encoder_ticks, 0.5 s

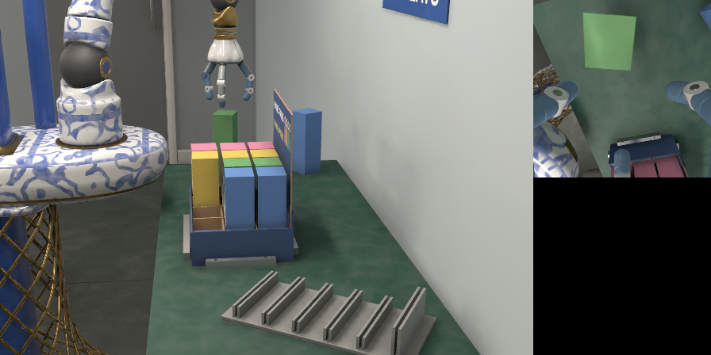R joints -59 14 -35 119 10 50 65, 388 175 226, 0 0 -100, 69 -73 0, 93, tips 0 -54 147, 47 27 146, -47 28 147. Torso joints 580. Base. Camera 195 -1552 569, 16 94 -31, 99 -17 0
1377,2207,1654,3406,2167,2612,2787,93,0,-54,147,47,27,146,-47,28,147,580,0,0,2048

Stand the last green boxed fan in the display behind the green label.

1396,2294,1755,3343,2192,2582,2574,93,0,-55,147,47,27,146,-48,28,147,580,0,0,2048
